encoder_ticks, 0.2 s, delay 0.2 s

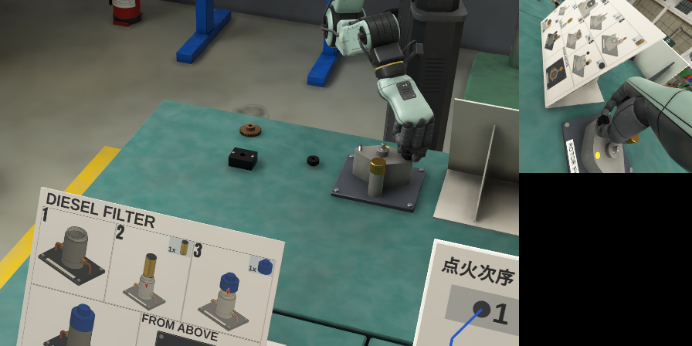R joints -97 -8 128 12 -83 -17, -29 399 92, -1 2 -100, -44 90 2, 10, tips 16 36 149, 23 77 150, 8 54 84, -13 50 74. Torso joints 727. Base. Camera 312 1957 1099, -1 -82 -57, -100 0 2
944,1957,3503,2182,1099,1855,10,16,36,149,23,77,150,8,54,84,-13,50,74,727,0,0,2048

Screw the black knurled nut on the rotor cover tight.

944,1957,3503,2181,1097,1856,17,18,32,149,21,83,150,8,54,83,-13,50,75,727,0,0,2048
